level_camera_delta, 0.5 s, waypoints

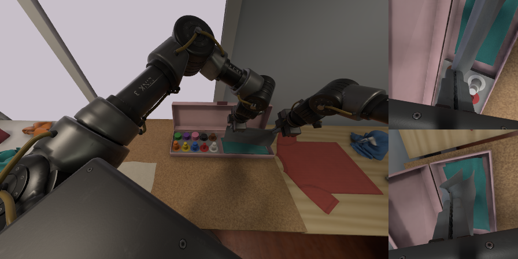R 397 467 428, 1 92 39, -2 39 -92, 2. L 195 472 463, 1 91 42, -2 42 -91, 2. Base. Head 30 47. Camera 1465, 0 73 68, 100 0 0

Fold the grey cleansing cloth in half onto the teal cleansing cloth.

R502512563502500500498 L501515544507500499498 B500500500 E500501
